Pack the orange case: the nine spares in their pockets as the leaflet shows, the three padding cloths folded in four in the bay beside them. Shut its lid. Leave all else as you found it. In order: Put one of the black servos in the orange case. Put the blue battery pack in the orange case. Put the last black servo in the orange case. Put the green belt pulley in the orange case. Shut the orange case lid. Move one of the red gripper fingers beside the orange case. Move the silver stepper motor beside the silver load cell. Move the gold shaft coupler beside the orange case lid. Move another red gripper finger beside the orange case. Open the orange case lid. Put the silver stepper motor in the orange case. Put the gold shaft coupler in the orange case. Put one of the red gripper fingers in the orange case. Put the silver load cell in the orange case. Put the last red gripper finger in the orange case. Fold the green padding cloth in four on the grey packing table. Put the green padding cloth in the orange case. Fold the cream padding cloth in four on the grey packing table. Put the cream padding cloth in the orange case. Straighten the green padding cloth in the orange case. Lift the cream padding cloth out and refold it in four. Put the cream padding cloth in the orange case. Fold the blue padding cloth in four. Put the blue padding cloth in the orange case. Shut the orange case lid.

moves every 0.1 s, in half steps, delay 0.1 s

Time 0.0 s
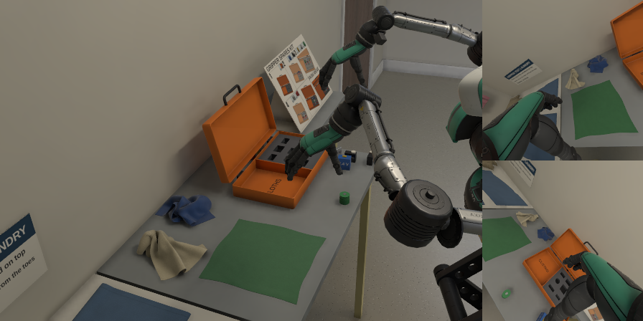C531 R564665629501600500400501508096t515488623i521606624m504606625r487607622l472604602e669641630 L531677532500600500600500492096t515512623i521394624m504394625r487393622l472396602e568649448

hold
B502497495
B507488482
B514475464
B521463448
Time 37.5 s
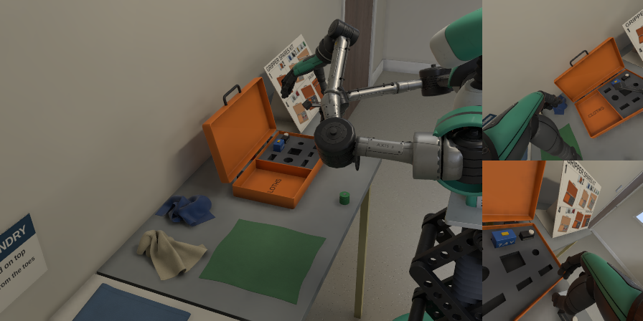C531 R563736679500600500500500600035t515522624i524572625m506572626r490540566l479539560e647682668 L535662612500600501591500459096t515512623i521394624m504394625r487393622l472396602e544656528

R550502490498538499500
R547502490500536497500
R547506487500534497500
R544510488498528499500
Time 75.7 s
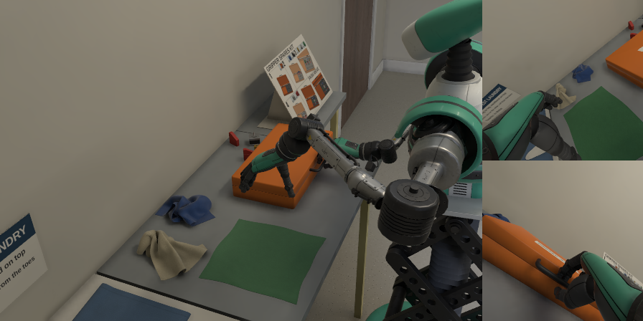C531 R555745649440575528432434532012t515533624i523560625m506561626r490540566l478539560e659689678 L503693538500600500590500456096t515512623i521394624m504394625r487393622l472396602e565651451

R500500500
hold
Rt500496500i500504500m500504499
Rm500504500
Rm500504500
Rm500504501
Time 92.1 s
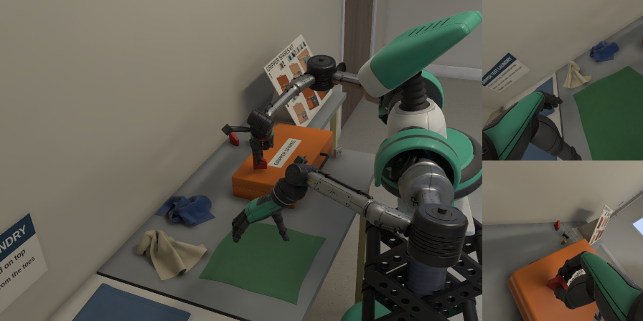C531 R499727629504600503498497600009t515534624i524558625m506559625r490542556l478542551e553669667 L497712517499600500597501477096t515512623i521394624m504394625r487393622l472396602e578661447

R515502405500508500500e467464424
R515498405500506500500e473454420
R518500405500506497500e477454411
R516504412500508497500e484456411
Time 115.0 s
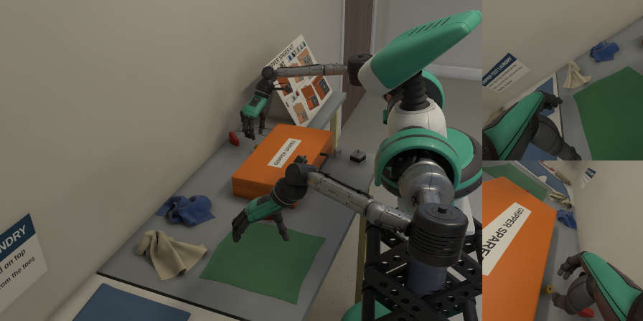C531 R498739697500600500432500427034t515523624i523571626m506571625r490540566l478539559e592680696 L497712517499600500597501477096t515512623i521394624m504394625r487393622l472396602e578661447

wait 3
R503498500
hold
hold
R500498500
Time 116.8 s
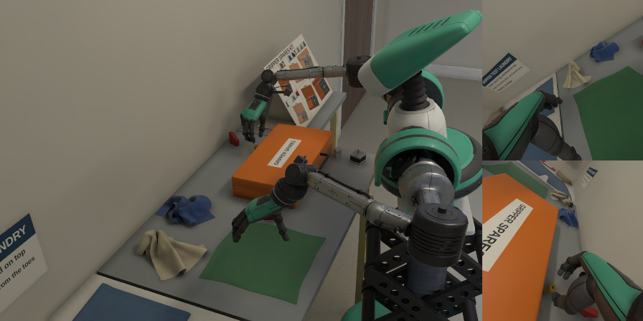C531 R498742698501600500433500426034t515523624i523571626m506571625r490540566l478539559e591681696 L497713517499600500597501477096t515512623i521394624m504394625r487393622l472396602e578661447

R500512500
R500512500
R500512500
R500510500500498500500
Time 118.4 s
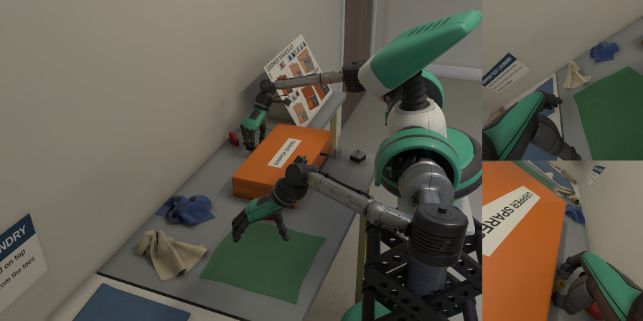C531 R498752698502600500435501424034t515523624i523571626m506571625r490540566l478539559e588685694 L497713517499600500597501477096t515512623i521394624m504394625r487393622l472396602e578661447

R500500500
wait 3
Rt500505500i500494500m500495500
hold
Rt500505500i500494500m500495500
Rt500504500i500494500m500495500
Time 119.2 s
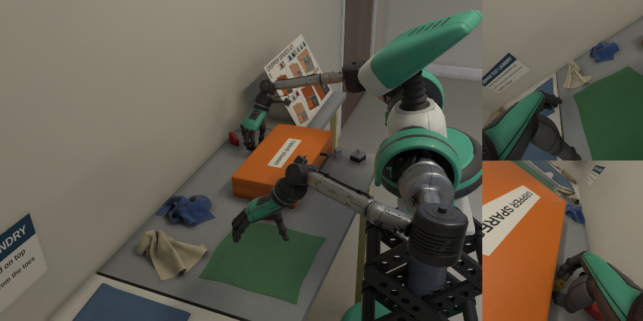C531 R498752698502600500435501424025t515527624i523566626m506567625r490540566l478539559e587685694 L497712517499600500597501477096t515512623i521394624m504394625r487393622l472396602e578661447

Rt500504500i500494500m500495500
Ri500494500m500495500
Rt500504500i500493500m500495500
Rt500499500i500498499m500495500
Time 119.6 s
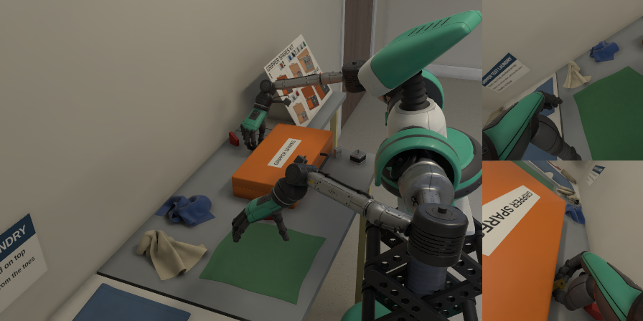C531 R498752698502600500435501424016t515530624i524561626m506561625r490540566l478539559e587685694 L497712517499600500597501477096t515512623i521394624m504394625r487393622l472396602e578661447

Rm500494500
Rt501505499i499496499m500499499
Rt501511497i499494499m500499498r500500498l501500498
Rr500500497
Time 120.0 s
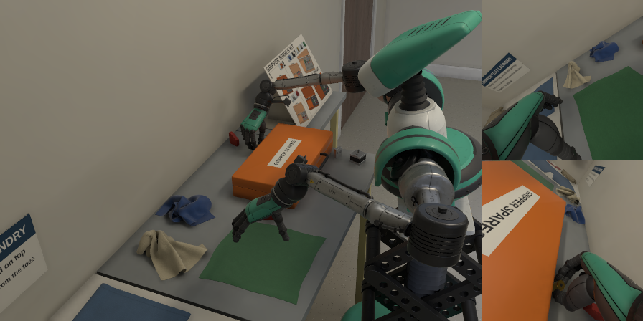C531 R498752698502600500435501424014t515529625i524558626m506559626r490540566l478539559e587685694 L497712517499600500597501477096t515512623i521394624m504394625r487393622l472396602e578661447

Ri499494498m500497498l501500497
Rt501509498r500500497
Ri499493498r500500497l501500498
Rl501500498
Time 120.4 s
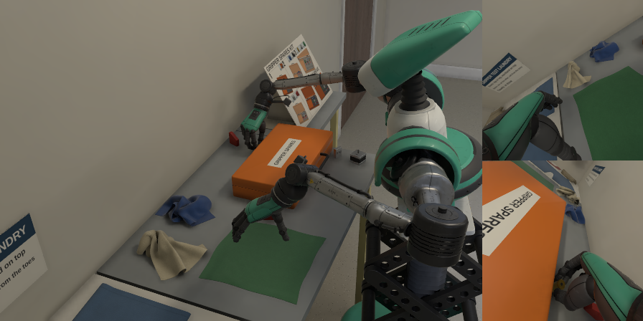C531 R498752698502600500435501424013t515531624i524558626m506559625r490540562l479539556e588685694 L497712517499600500597501477096t515512623i521394624m504394625r487393622l472396602e578661447

Rt501510498r500500497l500500498
Rl500500498
Rr500501497l500500498
Rt502510497m500496499l500501498
R500492500t502511497i498493497r500501498
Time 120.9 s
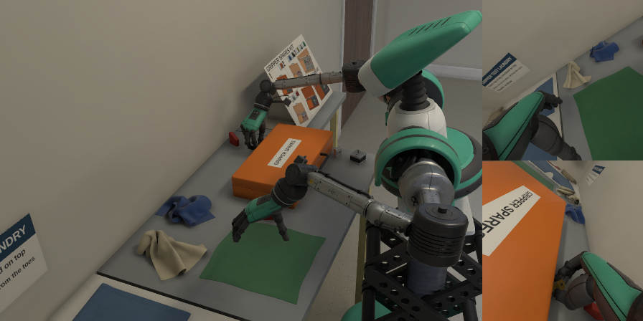C531 R498752698502600500435501424013t514531624i524558626m506559625r490541558l479539553e588685694 L497712517499600500597501477096t515512623i521394624m504394625r487393622l472396602e578661447

R500484500r500501498l500501499
R500468500l500501499
R500454500r500501499e504478505
R502438499t502512496i499492497r499502499l500501499
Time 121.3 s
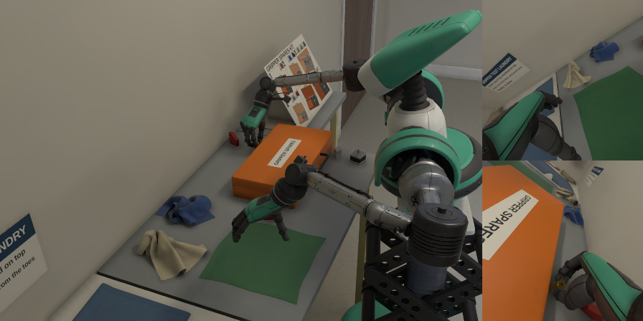C531 R498748698501600500435501424013t515531624i524558626m506559625r490542556l478541552e588684694 L497713517499600500597501477096t515512623i521394624m504394625r487393622l472396602e578661447

R502430499
R504430495
R504436489t502512497m500495498
R508450471
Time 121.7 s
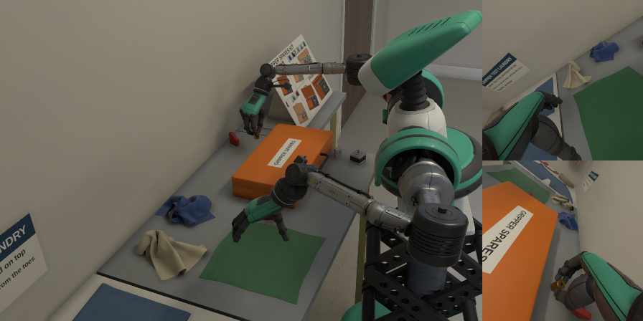C531 R498735697501600500435501424012t515531624i525558626m506559625r489543556l478542551e590679696 L497712517499600500597501477096t515512623i521394624m504394625r487393622l472396602e578661447

R512462453500504500500
R517478434500506500500
R521488419497506500500
R524498410497506500500
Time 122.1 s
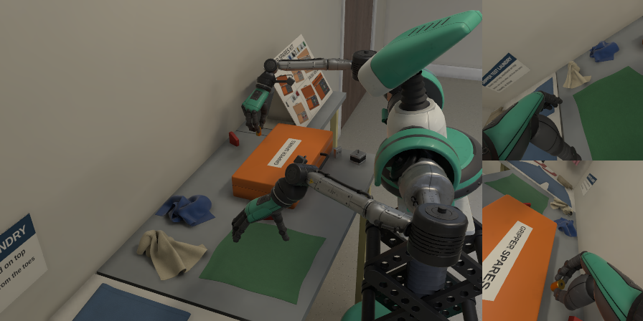C531 R501728687501600500433501426012t515531624i525557625m507559625r489543556l478542551e595677697 L497713517499600500597501477096t515512623i521394624m504394625r487393622l472396602e578661447

R525500408e528492506
R525500405500506500500e524490505
R524498406499506498500
R524498406497506500500
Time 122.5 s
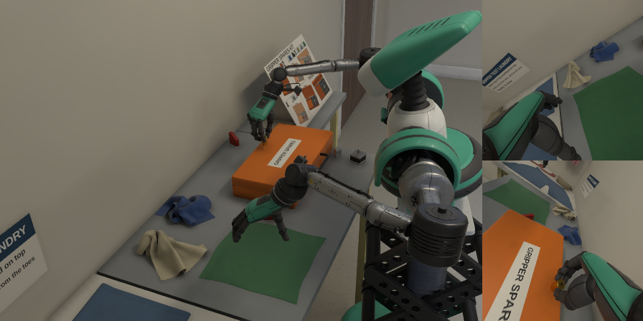C531 R505728668502600500430501428012t515531624i525557625m507559625r489543556l478542551e601676699 L497712517499600500597501477096t515512623i521394624m504394625r487393622l472396602e578661447

R525500408497506500500
R525500408498506501500
R524500406500506500500t503512496i498492497m499496498
R525498405500506500500
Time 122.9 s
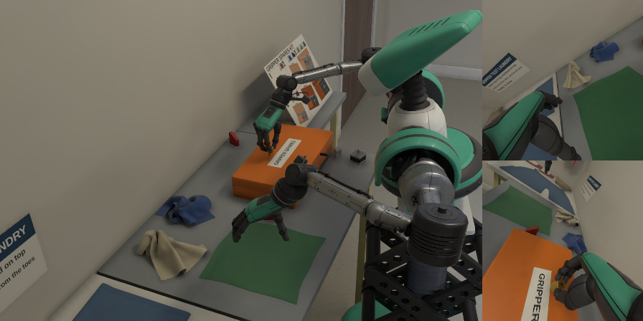C531 R510728649501600499427500431012t515531624i525557625m507559625r489543556l478542551e603676699 L497713517499600500597501477096t515512623i521394624m504394625r487393622l472396602e578661447

R525498405499506498500
R525498408497506500500e472494494
R524500406498506501500
R524498406498508501500
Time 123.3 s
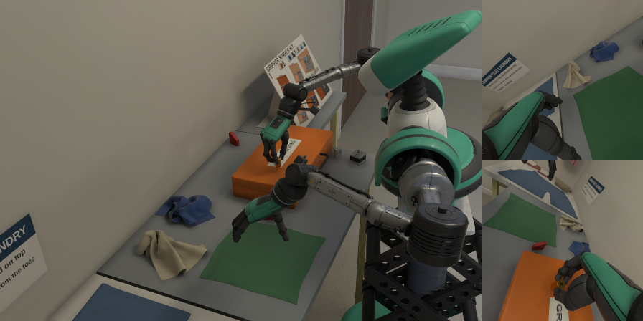C531 R515728630502600498424500435012t516531624i525558625m506559625r489543556l478542551e599676698 L497713517499600500597501477096t515512623i521394624m504394625r487393622l472396602e578661447

R524500406500508500500
R525498408500506500500
R525498408500506500500
R524498406497506500500e432496471
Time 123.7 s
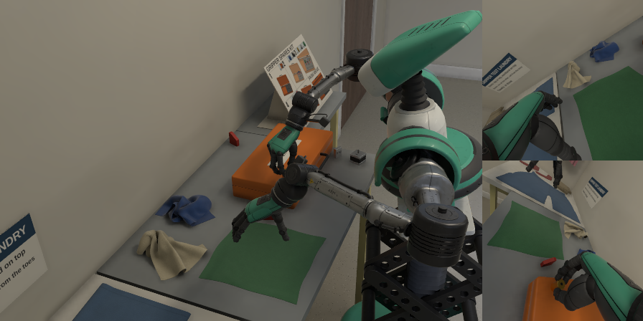C531 R519728611501600499421500438012t516531624i525558625m506559625r489543556l478542551e590675696 L497712517499600500597501477096t515512623i521394624m504394625r487393622l472396602e578661447

R523500409497506500500t502511497i497491497m500497499e428496462
R522508417498506501500e432500461
R518516428500506500500
R514532449
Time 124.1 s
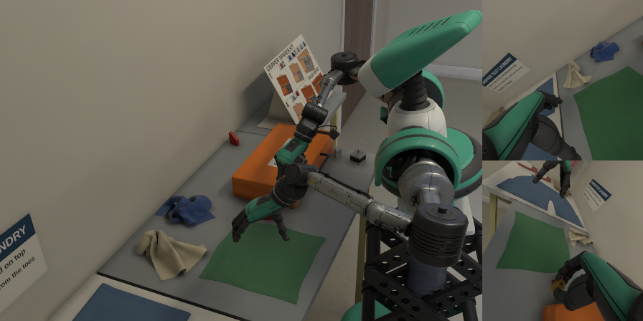C531 R524729593501600498419500442012t516531624i524558626m506559625r489543556l478542551e576675689 L497712517499600500597501477096t515512623i521394624m504394625r487393622l472396602e578661447

R507544467
R505558484498502501500
R502564493
R500564500
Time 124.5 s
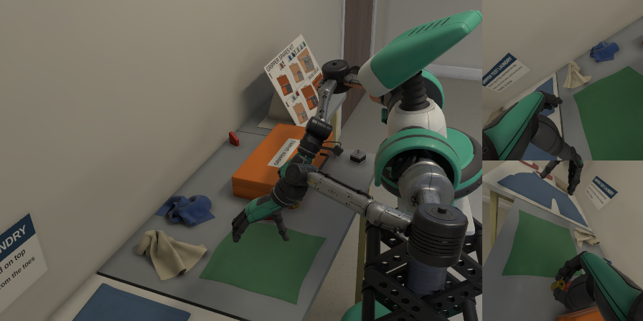C531 R525738587501600498418500443012t516531624i523558626m506559625r489543556l478542551e569680684 L497713517499600500597501477096t515512623i521394624m504394625r487393622l472396602e578661447

R498556501
R500540500e499514496
R500526500
R500512500
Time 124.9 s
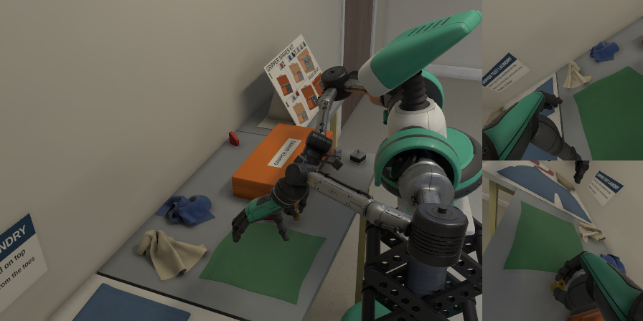C531 R525749587501600498418500443012t516531624i523558626m506559625r489543556l478542551e569686683 L497712517499600500597501477096t515512623i521394624m504394625r487393622l472396602e578661447

Rt501511497
hold
hold
R500500500
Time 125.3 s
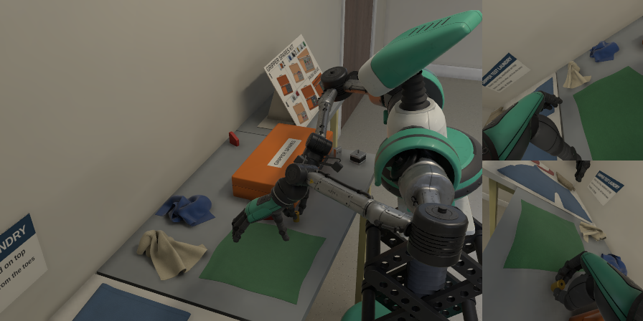C531 R525750587501600498418500443012t515531624i523558626m506559625r489543556l478542551e569686683 L497713517499600500597501477096t515512623i521394624m504394625r487393622l472396602e578661447

R500502500
R500504500
R500506500
R500508500502500499500
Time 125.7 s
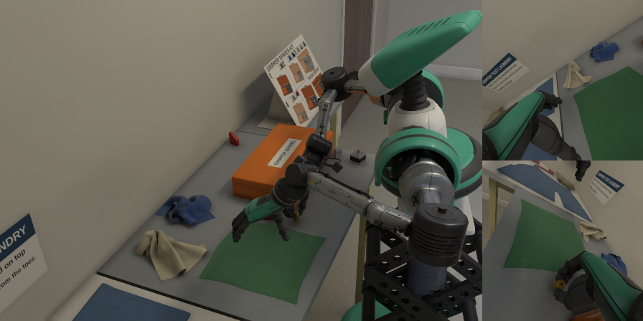C531 R525751587501600498418500443012t515531624i523558626m506559625r489543556l478542551e569687683 L497713517499600500597501477096t515512623i521394624m504394625r487393622l472396602e578661447

R500510500
R500508500
R500498500
hold
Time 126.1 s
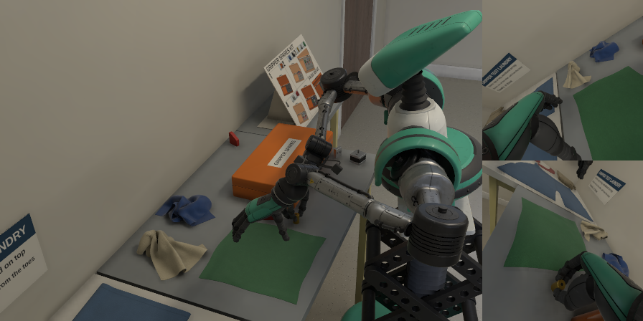C531 R525752587502600498418500443012t515531624i523557626m506559625r489543556l478542551e568687683 L497712517499600500597501477096t515512623i521394624m504394625r487393622l472396602e578661447

hold
hold
Rt500511497
hold
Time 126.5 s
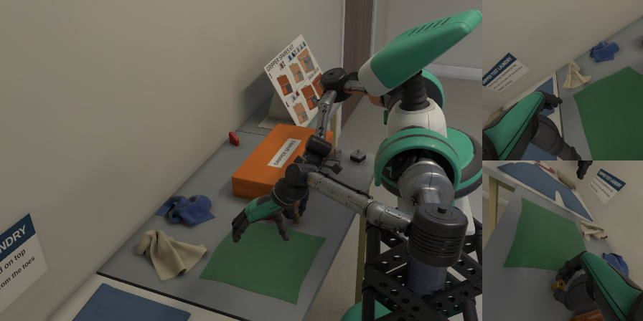C531 R525752587502600498418501443012t515531624i523558626m506559625r489543556l478542551e568687683 L497713517499600500597501477096t515512623i521394624m504394625r487393622l472396602e578661447

Rt500509498i499492498m500498500
R501500502t501503499i500497499m500499500
Rt501500500i500501500m500501500
Rt501499500i499502500
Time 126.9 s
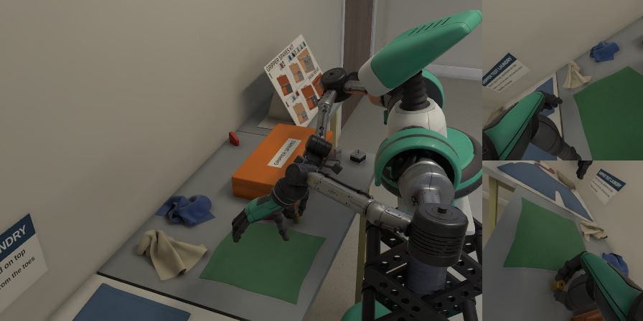C531 R525752587502600498418501443013t514530624i524557626m506559626r489543556l478542551e568687683 L497712517499600500597501477096t515512623i521394624m504394625r487393622l472396602e578661447

R500500500t501499500i499502500m500502500
Rt501498500i500502500m500503500
Rt500495500i500506500m500506500r500499501l500500501
Rt500492500i500512500m500509500r500498504l501499504
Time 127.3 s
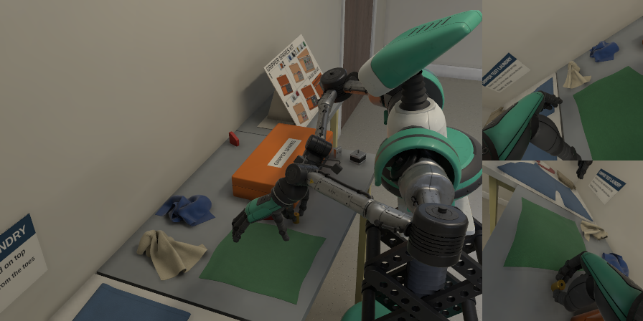C531 R525752587502600498418501443018t515528624i523560626m506562626r489543556l478542551e568687683 L497713517499600500597501477096t515512623i521394624m504394625r487393622l472396602e578661447

Rt500495500i500510500r500499503l500499503
Rt500498500r500498506l501498505
Ri500501500r500500504l500500503
Rr500500504l500501503
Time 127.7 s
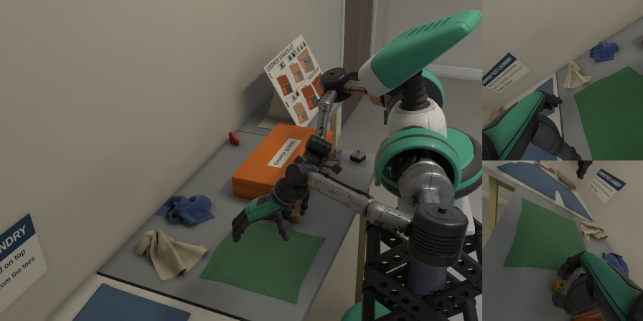C531 R525752587502600498418501443033t515522624i523571626m506570626r490541561l478540555e568687683 L497712517499600500597501477096t515512623i521394624m504394625r487393622l472396602e578661447

Rr500500502l500500502
Rr500500502
Rr500500502
Rr500500502l501500501
Rl501500501
Rr500499501
R500496500l500499501
R500488500
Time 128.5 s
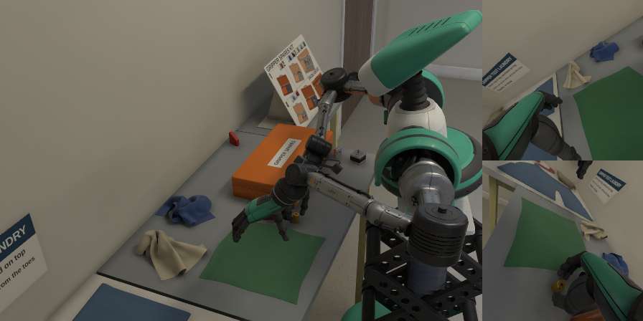C531 R525752587502600498418501443033t515523624i523571626m506570626r490541566l479540559e568687683 L497712517499600500597501477096t515512623i521394624m504394625r487393622l472396602e578661447

R500476500
R503462500
R503450500
R500438500
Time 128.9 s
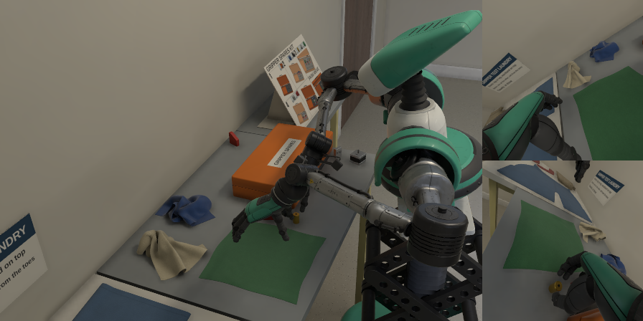C531 R525748587502600498418501443033t515523624i523570626m506570626r490540566l478539560e568685683 L497713517499600500597501477096t515512623i521394624m504394625r487393622l472396602e578661447

R500434503
R497436510e506462508
R493446523503500500500t500502500i500497500m500499500
R486460538504498502500t500506499i500495499m500497499r500500499l501500499
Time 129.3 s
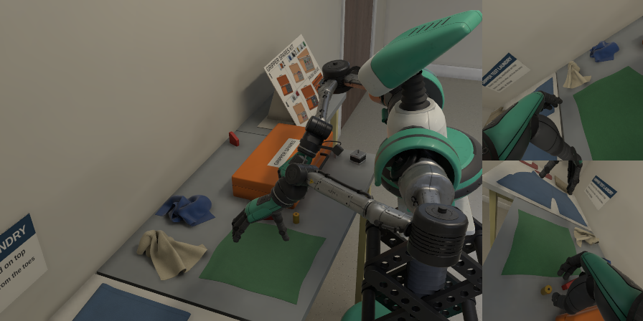C531 R525735588502600498418500443033t515523624i523570626m506570626r490540566l478539560e569679684 L497713517499600500597501477096t515512623i521394624m504394625r487393622l472396602e578661447

R480474556505498504500t500501500i500498500m500499500r501500500l501500500
R473488574505498504500i500501500
R469496584506498505500
R467500588506498505500t500499500
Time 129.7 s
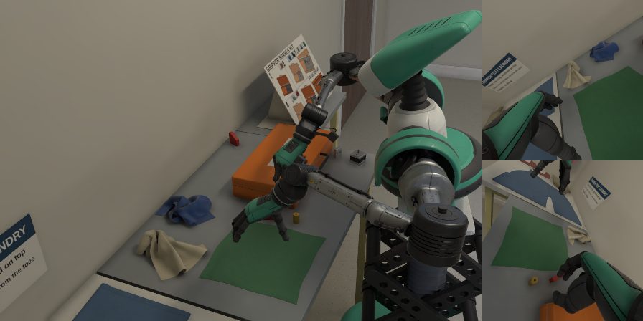C531 R521729598500600502418500442028t515525624i523568626m506569625r491540566l479539559e577675690 L497713517499600500597501477096t515512623i521394624m504394625r487393622l472396602e578661447

R467500588506498505500r499500500
R467500586506498505500e553492523
R469500587508498507500
R469498587508496507500
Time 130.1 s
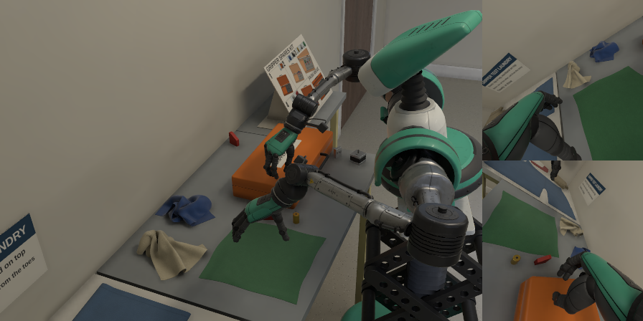C531 R514729616496600506419500441030t515524624i523569626m506569625r490540566l479539560e588675695 L497712517499600500597501477096t515512623i521394624m504394625r487393622l472396602e578661447

R469500587508496504500
R466500587508498504500
R467500586506498505500
R469500587508498507500
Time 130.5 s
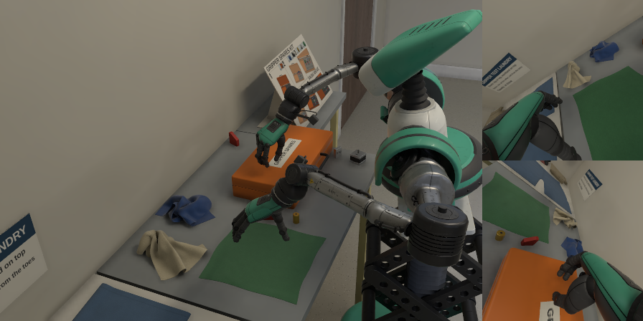C531 R508729634492599511421500439030t515524624i523569626m506569625r490540566l479539560e596675697 L497713517499600500597501477096t515512623i521394624m504394625r487393622l472396602e578661447

R469500587508498507500
R469498587508498507500
R467498588506498505500
R467500588506498505500
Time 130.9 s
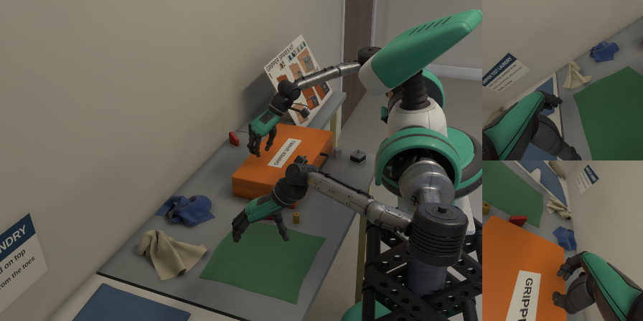C531 R501729652487598515422500438030t515524624i523569626m506569626r490540566l479539560e600675698 L497712517499600500597501477096t515512623i521394624m504394625r487393622l472396602e578661447

R469502587506498505500
R469500587508498507500
R469498587508498507500e494494499
R467500586508498507500
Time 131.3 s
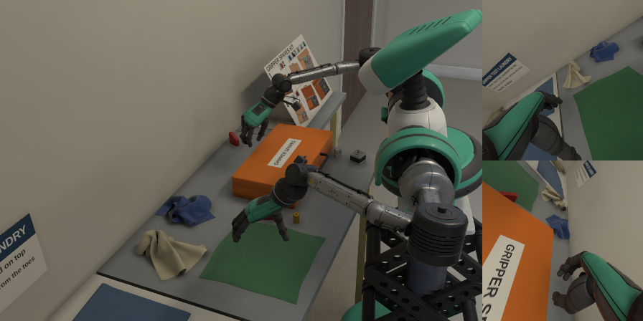C531 R495729670484597519423500437030t515524624i523569626m506569626r490540566l479539560e601676698 L497712517499600500597501477096t515512623i521394624m504394625r487393622l472396602e578661447

R466498587508498507500
R469500587506498505500
R469498587508498507500
R469500587509498505500
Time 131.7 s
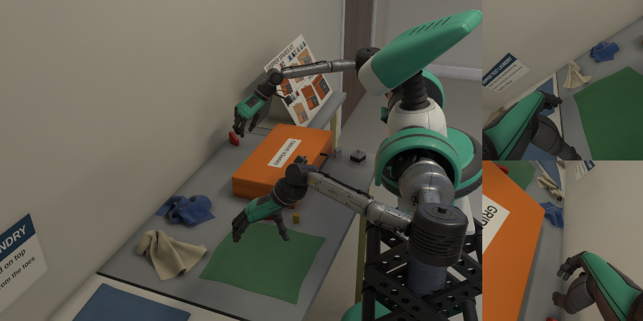C531 R488729688479595524424500435030t515524624i523569626m506569626r490540566l479539560e598676698 L497712517499600500597501477096t515512623i521394624m504394625r487393622l472396602e578661447

R469502584509498505500
R473508579506498505500
R476514567506498505500
R480526553
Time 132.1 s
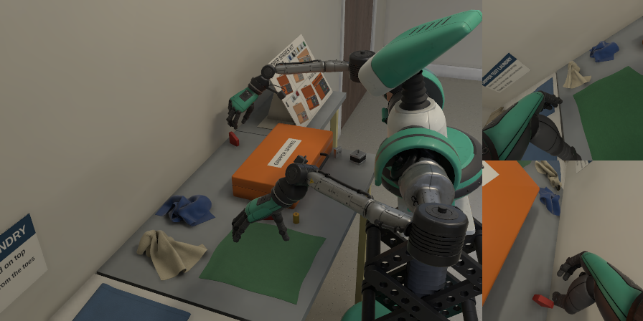C531 R482730706476593528425500434030t515524624i523569626m506569626r490540566l479539560e592677696 L497712517499600500597501477096t515512623i521394624m504394625r487393622l472396602e578661447

R487534535502500503500
R493540520
R496534508501500502500e492506496
R498526504
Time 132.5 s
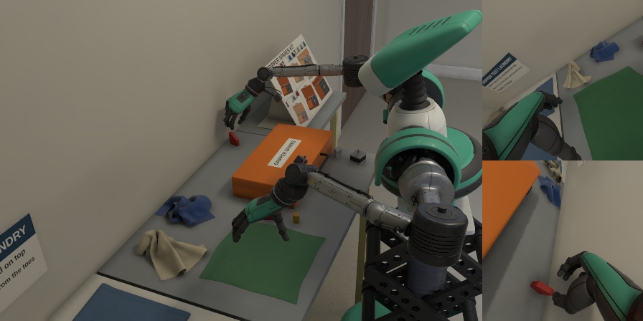C531 R479736714474592529425500433030t515524624i523569626m506569626r490540566l479539560e587681694 L497713517499600500597501477096t515512623i521394624m504394625r487393622l472396602e578661447

R498514501
hold
hold
hold
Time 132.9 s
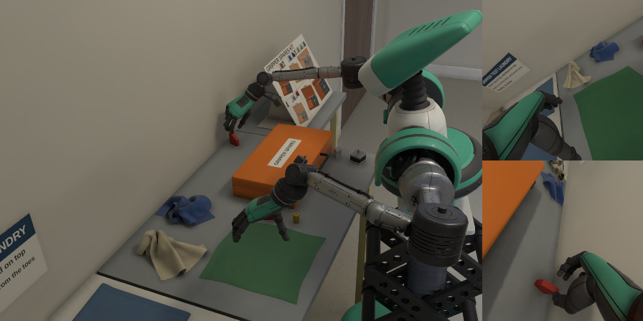C531 R479740714474592530425500433030t515524624i523569626m506569626r490540566l479539560e586681694 L497713517499600500597501477096t515512623i521394624m504394625r487393622l472396602e578661447

R500502500
R500506500
R498510501
R497510502
R497512502
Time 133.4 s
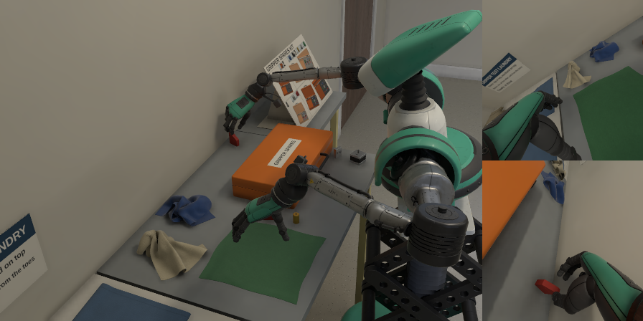C531 R479741714474592530425500433030t515524624i523569626m506569626r490540566l479539560e586682694 L497712517499600500597501477096t515512623i521394624m504394625r487393622l472396602e578661447

R500512503
R500512503
R498510501
R497510502
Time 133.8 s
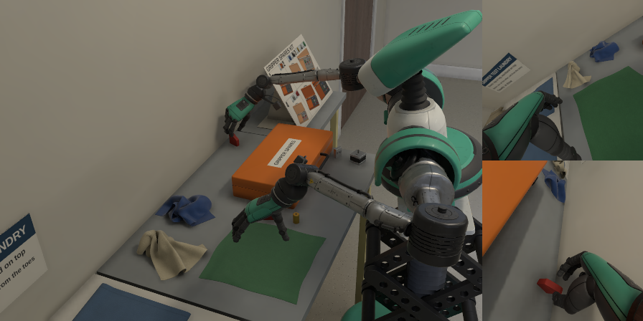C531 R478744715474592530425501434030t515524624i523569626m506569626r490540566l479539560e585683693 L497713517499600500597501477096t515512623i521394624m504394625r487393622l472396602e578661447

R497512502
R498512501
R498512501
R498510504
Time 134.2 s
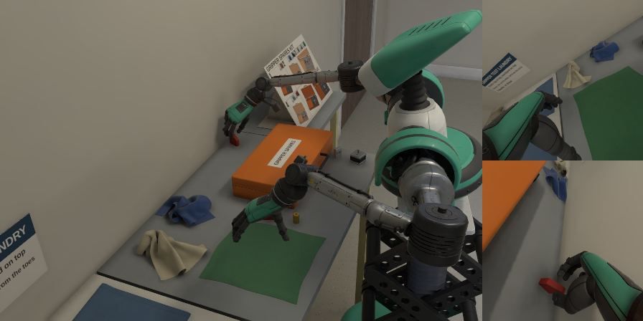C531 R478746715474592530425500433030t515524624i523569626m506569626r490540566l479539560e583684692 L497713517499600500597501477096t515512623i521394624m504394625r487393622l472396602e578661447

R497510502
R498512501
R498512501
R498512504
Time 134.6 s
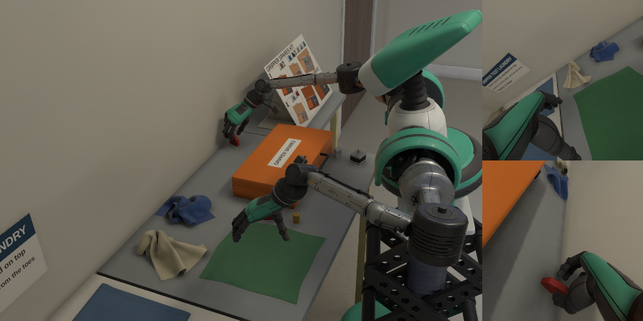C531 R477749716474592530425500433030t515524624i523569626m506569626r490540566l479539560e582685692 L497712517499600500597501477096t515512623i521394624m504394625r487393622l472396602e578661447

R497510502
R498510501
R498506501
hold
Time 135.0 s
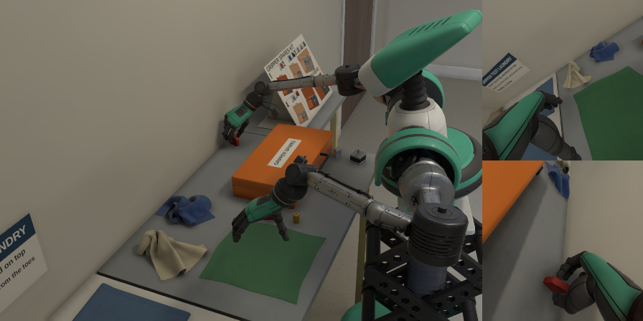C531 R477751716474592530425501433030t515524624i523569626m506569626r490540566l479539560e581686691 L497712517499600500597501477096t515512623i521394624m504394625r487393622l472396602e578661447

hold
hold
Rt500504501i500494500m501495500
hold
Rt500505500i500493500m500494500
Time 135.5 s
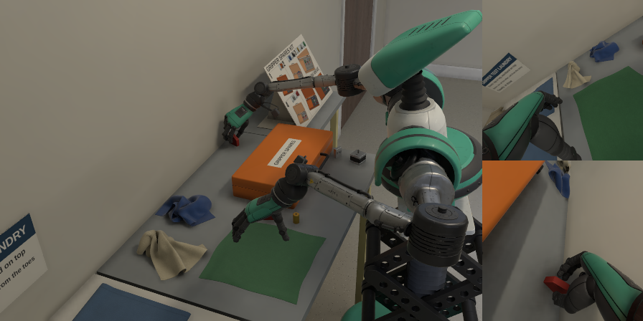C531 R477752716474592530425501433026t515526625i523566626m506567626r490540566l479539560e581687691 L497712517499600500597501477096t515512623i521394624m504394625r487393622l472396602e578661447

Rt500506500i500493500m500494500
Rt500506500i500493500m500494500
Rt500505500i500493500m500494500
Ri500493499m500494499
